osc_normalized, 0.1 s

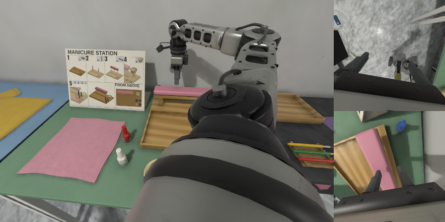R 274 -638 944, -3 0 -100, 25 -97 0, 46. L 469 323 997, 0 0 -100, 0 -100 0, 110. Base. Head -66 40. Camera 75 -77 1244, 32 -70 -64, -91 -41 0

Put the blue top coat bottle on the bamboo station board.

[0.144, -0.046, -0.015, 0.022, -0.082, -0.055, 0.17, 0.000, 0.000, 0.000, 0.000, 0.000, 0.000, -1.00, 0.000, 0.000, 0.000, 0.000, 0.000]
